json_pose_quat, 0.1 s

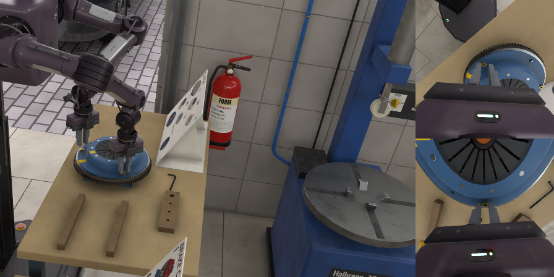R 428 -108 91, 0 0 -100, 83 56 0, 17. L 250 -1 108, -1 1 -100, 65 76 0, 16. Base. Camera 644 -1544 1119, 3 86 -51, 99 5 15
{"right": {"position": [0.428, -0.108, 0.091], "rotation": [0.000, -0.468, -0.884, 0.002], "gripper": 0.017}, "left": {"position": [0.250, -0.001, 0.108], "rotation": [0.004, -0.347, -0.938, -0.002], "gripper": 0.016}, "base": [0.000, 0.000, 0.000]}

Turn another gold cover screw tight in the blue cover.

{"right": {"position": [0.428, -0.107, 0.083], "rotation": [0.001, -0.468, -0.884, 0.002], "gripper": 0.000}, "left": {"position": [0.249, -0.003, 0.103], "rotation": [0.005, -0.302, -0.953, -0.002]}}
